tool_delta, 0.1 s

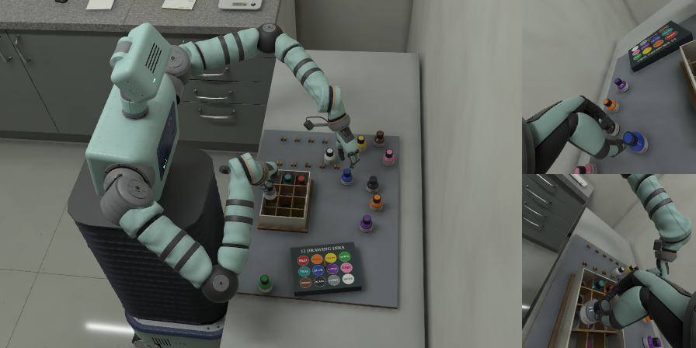R -96 1348 1023, 0 100 0, 62 0 78, 8, tips 13 25 105, 13 55 106, 6 37 53. L 134 1373 1112, 0 100 0, -60 0 80, 15, tips 13 -20 104, 13 -59 105, 5 -36 62. Base. Camera 1482, -7 78 62, 100 9 0

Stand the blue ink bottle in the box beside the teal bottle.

R500499505499500500492t502519493i503480493m500500500 L500500510500500500503t499503500i499497500m500500499 B500500500
